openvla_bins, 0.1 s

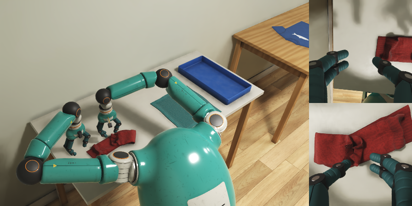R -223 145 1506, 2 74 67, -93 26 -25, 35, tips 0 -26 146, 12 25 147, -12 25 147. L -350 207 1384, -4 76 65, 71 -44 55, 44, tips 0 31 145, 12 -30 146, -12 -30 146. Base. Camera 1976, 5 -76 -65

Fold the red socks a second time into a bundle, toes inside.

134 112 134 129 111 113 68 128 128 128 128 128 128 128 128 128 136 123 134 128 128 128 90 128 128 128 128 128 128 128 128 128 128 128 128
